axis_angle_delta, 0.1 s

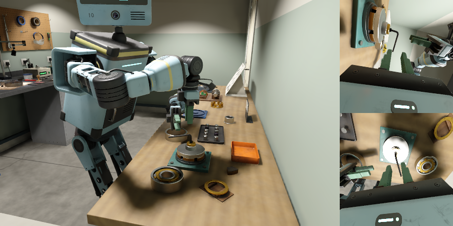R 492 -158 184, 0 0 -100, 54 -84 0, 26. L 413 -71 119, 48 -88 0, 0 0 100, 26. Base. Camera 773 -982 478, -38 87 -30, 92 40 0

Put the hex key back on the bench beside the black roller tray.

right position: 0.6 -0.2 -0.1; rotation: 0.36 -0.82 0.45 1.1
left position: 0.3 -0.7 0.0; rotation: 0.00 0.00 1.00 0.5
